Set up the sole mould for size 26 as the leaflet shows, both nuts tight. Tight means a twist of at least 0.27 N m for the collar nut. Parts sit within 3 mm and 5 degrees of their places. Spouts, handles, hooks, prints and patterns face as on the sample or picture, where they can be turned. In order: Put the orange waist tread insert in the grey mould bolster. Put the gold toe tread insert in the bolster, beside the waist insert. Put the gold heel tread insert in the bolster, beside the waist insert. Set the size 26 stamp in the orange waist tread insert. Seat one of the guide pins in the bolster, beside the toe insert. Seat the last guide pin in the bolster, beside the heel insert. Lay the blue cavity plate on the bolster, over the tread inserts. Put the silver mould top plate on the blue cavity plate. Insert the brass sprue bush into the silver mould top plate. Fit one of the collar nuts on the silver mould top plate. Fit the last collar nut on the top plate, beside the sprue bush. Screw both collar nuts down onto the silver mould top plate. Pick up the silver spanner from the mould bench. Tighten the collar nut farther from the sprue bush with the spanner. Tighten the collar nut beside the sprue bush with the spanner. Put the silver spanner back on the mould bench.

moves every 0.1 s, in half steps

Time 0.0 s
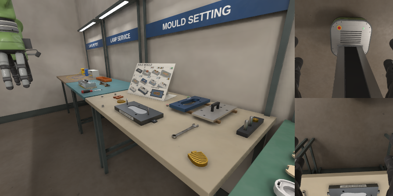C517 R390517367500600500442500581126t518426647i518574647m482574647r482426647e329482329 L343524424500600500558500419126t518574647i518426647m482426647r482574647e272487413

hold
R498504500 L498504500
R498518500e500518500 L498518500e500518500
R500536500e500536500 L500536500e500536500
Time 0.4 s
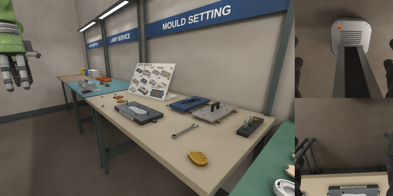C517 R390519367500600500442500581126t518426647i518574647m482574647r482426647e329483329 L343526424500600500558500419126t518574647i518426647m482426647r482574647e272489413

R500550500e500550500 L500550498e500548500
R500552500e500552500 L500552498e500552500
R498548498e500550500 L500548500e500550500
R498546498e500546500 L500546500e500548500
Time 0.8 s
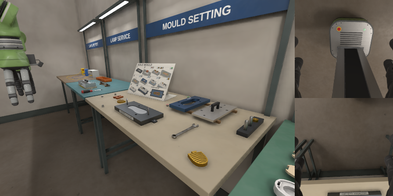C517 R390530367500600500442500581126t518426647i518574647m482574647r482426647e329494329 L344537424500600500558500419126t518574647i518426647m482426647r482574647e272499413

R498540500e500540500 L498540500e500540500
R500526500e502528502 L498526500e500530500
L498508500
hold
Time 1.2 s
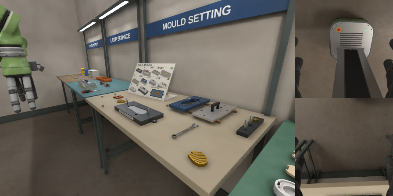C517 R390535367500600500442500581126t518426647i518574647m482574647r482426647e330500329 L343541424500600500558500419126t518574647i518426647m482426647r482574647e272505413

hold
hold
hold
B504498500
B513494501
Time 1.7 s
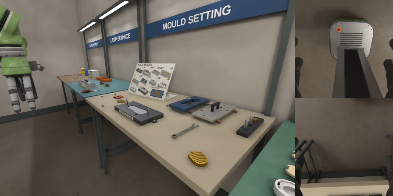C517 R390534367500600500442500581126t518426647i518574647m482574647r482426647e330500329 L344541424500600500558500419126t518574647i518426647m482426647r482574647e273505413

B524490502
B534486502
R512504503 B543482503
B551478503
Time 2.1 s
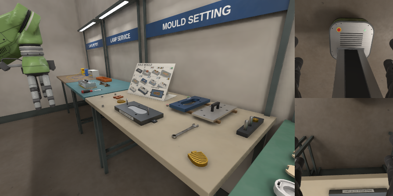C517 R406534372500600500441500581126t518426647i518574647m482574647r482426647e344500332 L359541428500600500559500419126t518574647i518426647m482426647r482574647e286505416

B556476504
B559475504
B561474504
B561474504
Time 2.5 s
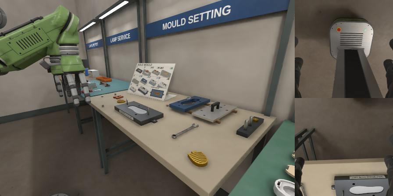C517 R433534379500600500440500580126t518426647i518574647m482574647r482426647e370500338 L385541435500600500560500420126t518574647i518426647m482426647r482574647e311505422

B559474504
B555476504
B550479503
B542482502
